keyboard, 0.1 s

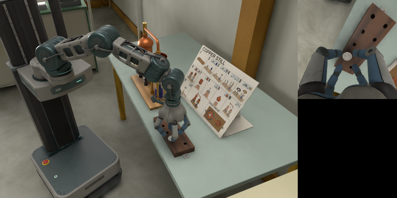R 67 740 745, 0 100 0, 99 0 11, 49, tips 0 -34 157, 34 0 157, 0 34 158, -34 0 158. Base. Camera 1534, -3 60 80, 100 4 0

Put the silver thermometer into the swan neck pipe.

> d1 f10 x1 index -1 0 0 middle 0 -1 0 ring 1 0 0
